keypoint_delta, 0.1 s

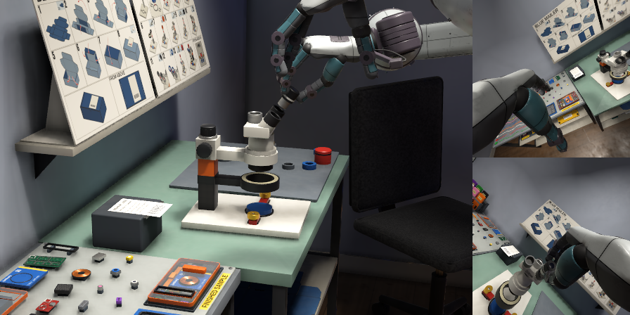R 131 364 1678, -56 82 11, -83 -55 -11, 21, tips 21 36 153, 34 78 155, 9 76 154. L 151 236 1269, 0 100 0, 98 0 -22, 119, tips 22 14 152, 30 -130 154, 6 -130 154. Base. Camera 662, 0 30 96, 100 -1 0

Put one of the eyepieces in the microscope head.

R500500500489492499513508502t501511497i499492498m500497499 L500500500 B500500500
